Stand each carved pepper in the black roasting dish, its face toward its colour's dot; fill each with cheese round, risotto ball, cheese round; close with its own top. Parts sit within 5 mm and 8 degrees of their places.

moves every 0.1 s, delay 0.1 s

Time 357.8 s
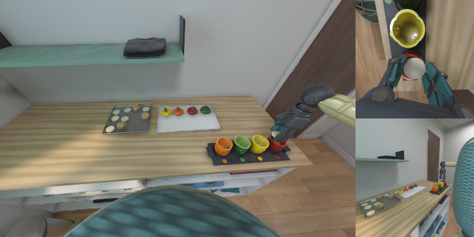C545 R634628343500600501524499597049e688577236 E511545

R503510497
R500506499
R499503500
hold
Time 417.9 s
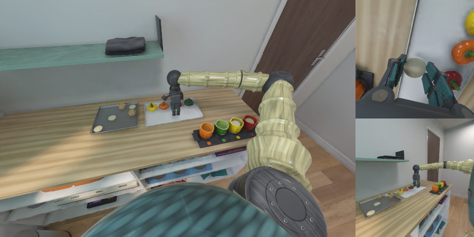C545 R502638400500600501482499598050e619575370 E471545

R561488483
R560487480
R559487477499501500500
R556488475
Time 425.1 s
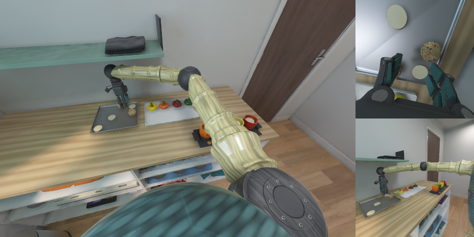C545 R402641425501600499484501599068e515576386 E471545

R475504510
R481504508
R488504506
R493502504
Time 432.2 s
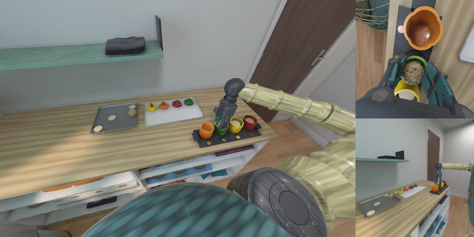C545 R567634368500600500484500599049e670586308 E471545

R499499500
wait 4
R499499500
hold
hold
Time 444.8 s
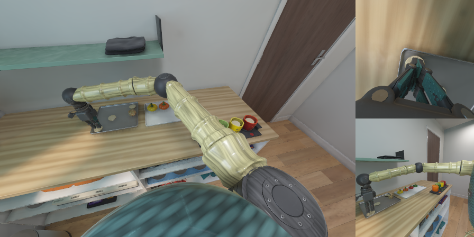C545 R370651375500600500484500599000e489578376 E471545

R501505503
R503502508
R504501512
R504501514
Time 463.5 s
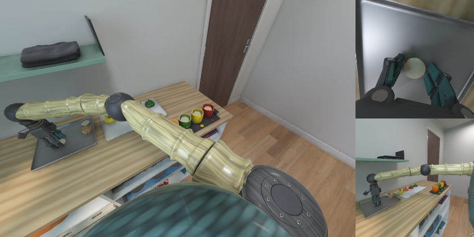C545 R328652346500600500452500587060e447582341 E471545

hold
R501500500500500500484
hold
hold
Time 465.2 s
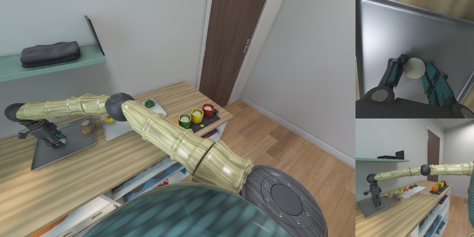C545 R328653347500600500452500588050e447582341 E471545

hold
hold
R500493500
R501486500
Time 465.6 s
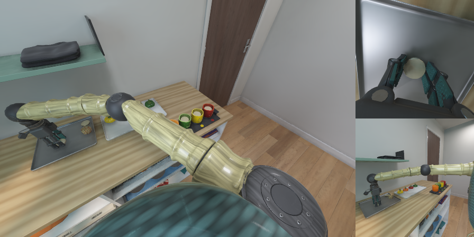C545 R328652347500600500452500588050e447582342 E471545

R506479500e508491509
R513476501
R530478505
R547484506e545485545
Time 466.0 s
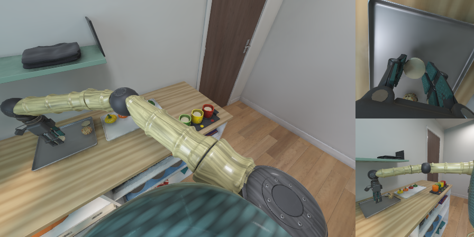C545 R332644347500600501452500587050e451579346 E471545

R559488508e557489550
R563491508e559491546
R565494508e559491541
R565498507e558492535
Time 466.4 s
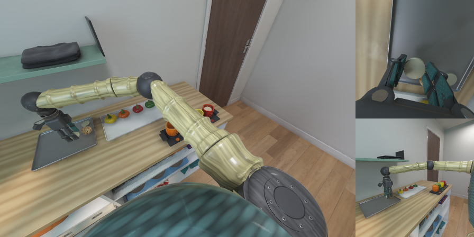C545 R358639350499600501452499587050e473572366 E471545

R565498508e559492531
R565498508e558495527
R565497508e560496524
R565495508e560494520
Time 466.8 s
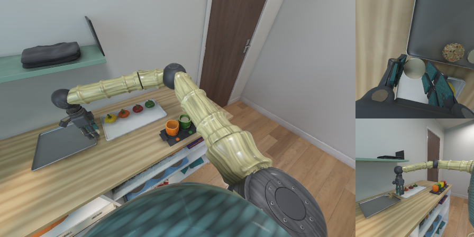C545 R386638354499600501452499587050e499569380 E471545

R565493508e562494517
R565493508e561494513
R564492508e562494510
R564492508e564496507
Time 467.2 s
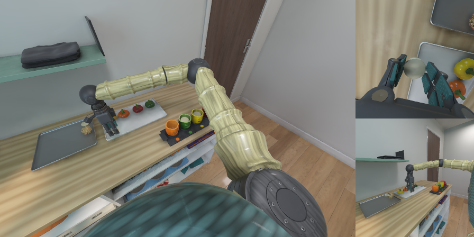C545 R414635357499600501452499587050e526566388 E471545

R565492508e564495503
R565492508e566498500
R564491508e566497496
R564492508e566497492
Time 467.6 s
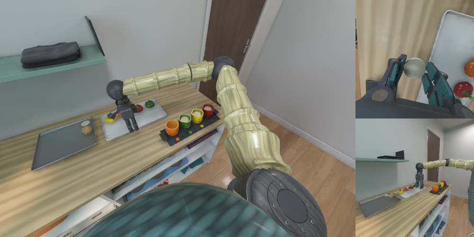C545 R442631361499600501452499587050e555565390 E471545

R561493507499500499500e564499489
R557493507e562503487
R554494507e557504485
R549495506e551501483
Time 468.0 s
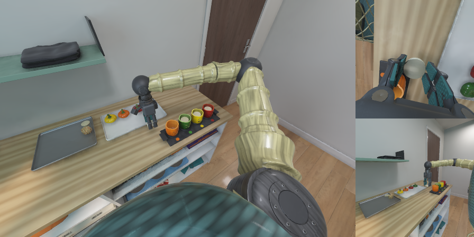C545 R468628364499600500452499587050e583565385 E471545

R542497505e544501483
R538500504e538507484
R533501504
R527504503
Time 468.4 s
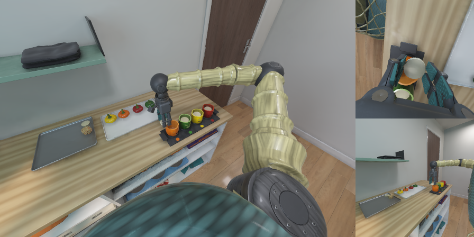C545 R486628366500600500452500587050e604567378 E471545

R518508502
R511511502
R505510501
R502507500
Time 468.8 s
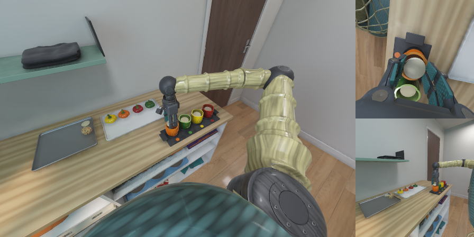C545 R493632367500600500452500587050e613569374 E471545

hold
R500501499
hold
hold
hold
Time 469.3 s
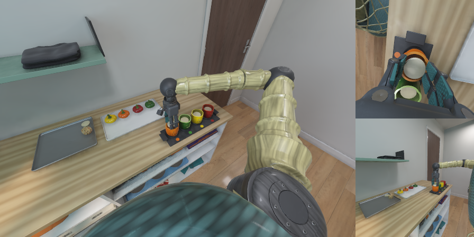C545 R494633367500600500452500587050e613570373 E471545

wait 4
R500500498
hold
R500499499500500500514
hold
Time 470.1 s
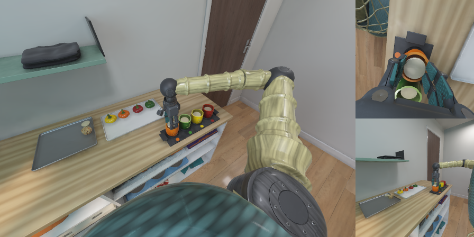C545 R494633367500600500452500588050e614570373 E471545

hold
hold
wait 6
R497494500
R493489500
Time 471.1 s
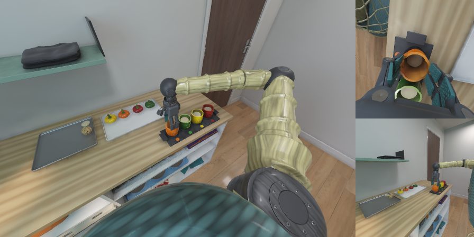C545 R494633367500600500452500587064e614569373 E471545

R481489499e482497510
R469492499
R454497500
R444500500500500500504e442493523
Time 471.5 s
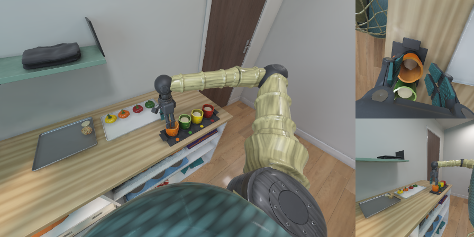C545 R486629367500600500452500587064e605568377 E471545

R439504499e438498522
R437508499e437500519
R438509500e437501515
R437509500e436501511
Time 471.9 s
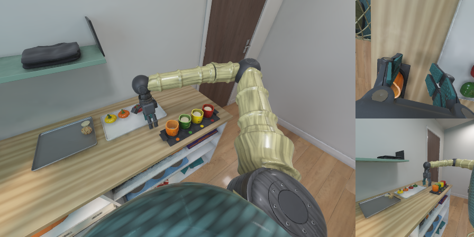C545 R461630367501600499452501587068e579565386 E471545

R437509499e438503508
R438510499e437504504
R439509500501500501500e440504501
R439509500e441505498
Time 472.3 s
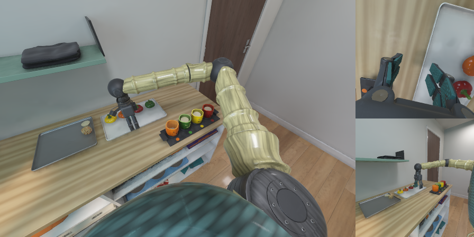C545 R434634366501600499452501587068e550566390 E471545

R437508500e440506495
R437508500e442506492
R437506500e440505488
R438503500e443506486
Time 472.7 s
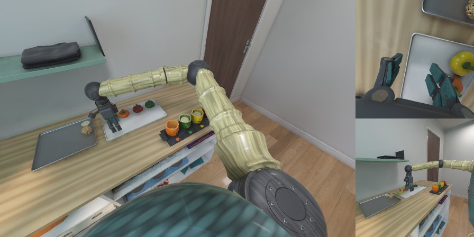C545 R407638366501600499452501588068e524569388 E471545

R439502500e444505483
R442502500e448504481
R447503500e452506480
R452501501e457505480
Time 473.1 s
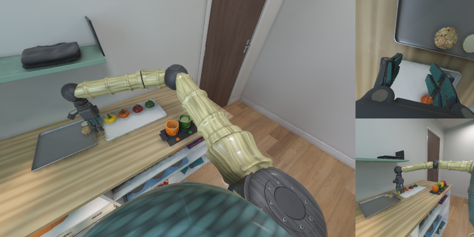C545 R380639366501600499452501588068e498571380 E471545

R459502501e463505481
R465502501e468504482
R473504501e475504485
R479504501e481504488
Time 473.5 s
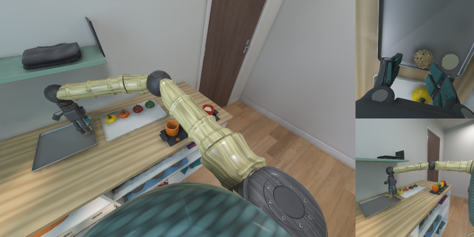C545 R362641366501600499452501587068e481574371 E471545

R486503501e488504492
R491502500
R496500501
hold
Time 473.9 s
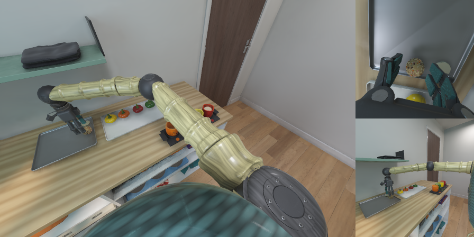C545 R355642366500600499452501587068e474575367 E471545

R500500500
hold
hold
R499503500
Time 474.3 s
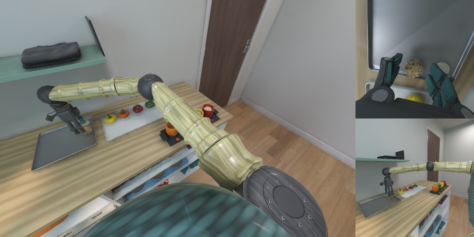C545 R354642366500600500452500588068e474575367 E471545

R499508501
R499513501
R499514501
R499511500
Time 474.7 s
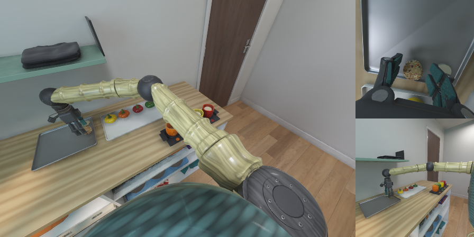C545 R354646366500600500452500588068e473576366 E471545

R500508500
hold
R500501500
R500500500501500500478
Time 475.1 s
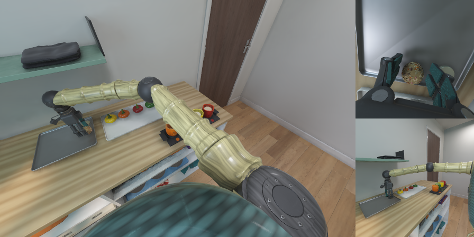C545 R354649366500600500452500588068e473578366 E471545

hold
R500499500500500500500
Re500504502
hold
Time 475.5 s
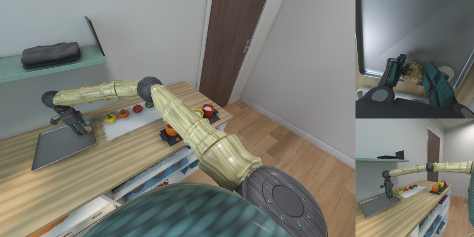C545 R354649367500600500452500588052e473578366 E471545

hold
R500500500500500500494
hold
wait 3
R500494499
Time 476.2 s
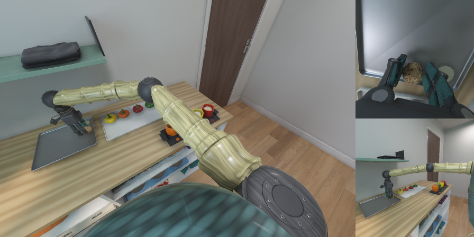C545 R354649367500600500452500588050e473579366 E471545

R501487499
R504479500
R511477499e510488507
R526482499e525490516
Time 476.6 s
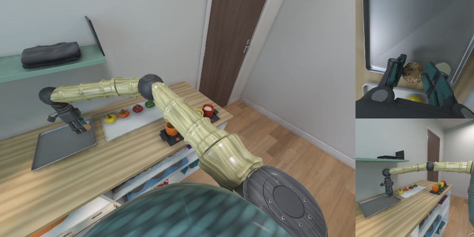C545 R355643366500600500452500588050e474575367 E471545

R542491500e540492524
R555496500e550493528
R561497500e558493528
R562498499e559496525
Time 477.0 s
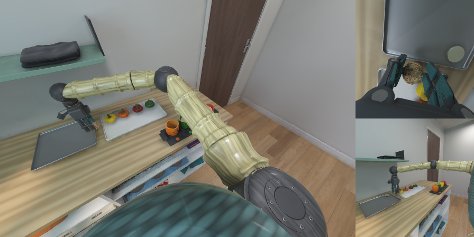C545 R374639366499600501452499588050e490571376 E471545

R563499499e558498521
R563499500e557495517
R563498499e558495514
R562493499e558494511
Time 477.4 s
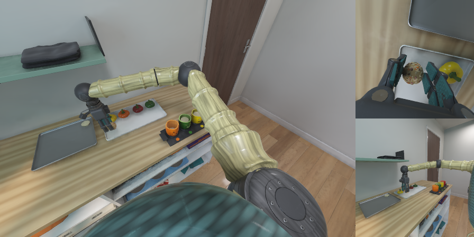C545 R402638366499600501452499588050e516569386 E471545

R561489499e559494508
R562487499e560493505
R561486499e558491501
R561486499e559492498
